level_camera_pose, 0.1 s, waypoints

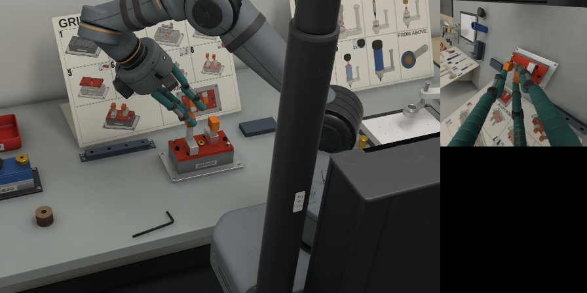R -22 803 1131, 57 79 22, -6 31 -95, 31. Base. Camera 951, 3 62 78, 100 -5 0
R494701533557579522494531405031 B500500500

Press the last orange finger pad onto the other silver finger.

R495701534557579522494531405022
